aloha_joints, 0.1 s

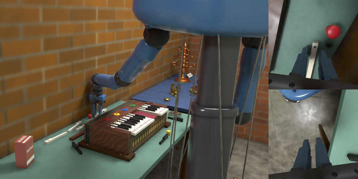R joints -20 -3 115 0 -112 34, 391 -102 67, 1 0 -100, 24 97 1, 15. L joints 30 41 42 0 -83 -49, 578 504 20, 0 0 -100, 33 94 0, 27. Torso joints 665. Base. Camera -1197 371 677, 96 -5 -27, -4 -100 4
[0.524, 0.711, 0.738, -0.003, -1.451, -0.861, 0.28, -0.349, -0.046, 2.001, 0.002, -1.947, 0.597, 0.16, 0.665, 0.000, 0.000, 0.000]

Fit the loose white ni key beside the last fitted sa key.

[0.524, 0.711, 0.738, -0.003, -1.451, -0.861, 0.00, -0.348, -0.046, 2.000, 0.002, -1.946, 0.596, 0.16, 0.665, 0.000, 0.000, 0.000]
